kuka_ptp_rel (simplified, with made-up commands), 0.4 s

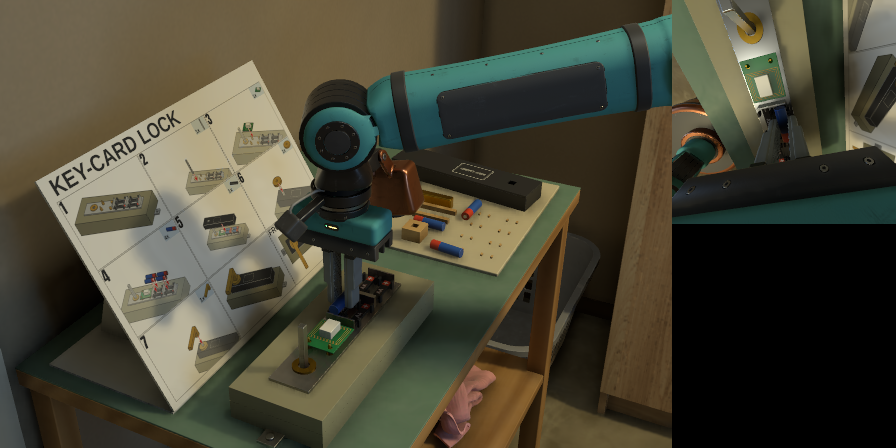R joints -21 8 94 0 78 116, 691 239 75, -1 0 -100, 100 -9 -1, 13. Camera 321 1074 701, 36 -79 -50, -92 -40 -2

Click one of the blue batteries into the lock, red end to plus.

PTP_REL {A1 0.02, A2 0.08, A3 0.63, A4 0.04, A5 -0.90, A6 -0.08}
GRIP(0.0)
